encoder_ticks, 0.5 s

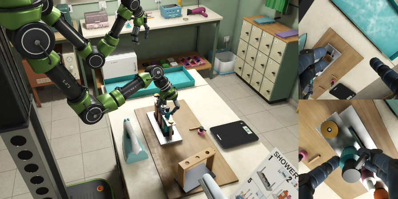R joints -20 14 90 -29 -77 -131, 587 -90 181, 0 1 -100, -87 49 1, 32, tips 0 -20 146, 12 23 147, -12 34 146. L joints 2 26 121 -24 -111 -159, 556 278 434, 0 0 -100, 79 62 0, 69, tips 0 44 146, 12 -43 147, -12 -43 147. Torso joints 832. Base. Camera 236 -1040 1006, 21 78 -59, 96 -28 -3
1819,2213,3066,1712,1170,563,32,0,-20,146,12,23,147,-12,34,146,2068,2339,3427,1775,789,235,69,0,44,146,12,-43,147,-12,-43,147,832,0,0,2048

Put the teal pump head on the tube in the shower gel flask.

1819,2213,3060,1711,1174,567,16,0,-16,145,12,17,145,-12,33,146,2069,2340,3425,1775,790,235,70,0,44,146,12,-43,147,-12,-42,146,832,0,0,2048
